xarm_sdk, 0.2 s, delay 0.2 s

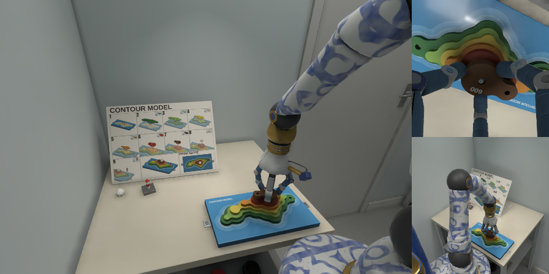R 376 72 91, 0 0 -100, 13 99 0, 41, tips 0 -27 146, 25 15 146, -25 14 146. Base. Camera -49 376 529, 86 -21 -46, -23 -97 1
arm.set_servo_cartesian([376.2, 72.2, 91.4, 179.8, -0.1, 172.8])
arm.set_gripper_position(243)
arm.move_thumb(0.0, -27.1, 146.1)
arm.move_index(25.3, 14.6, 145.9)
arm.move_middle(-24.5, 14.4, 146.2)
base.move(0.0, 0.0, 0.0)

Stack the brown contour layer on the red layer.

arm.set_servo_cartesian([375.0, 71.6, 87.8, 179.8, -0.1, 172.7])
arm.set_gripper_position(154)
arm.move_thumb(0.0, -7.8, 138.0)
arm.move_index(2.4, 0.7, 135.0)
arm.move_middle(-1.3, -1.4, 134.2)
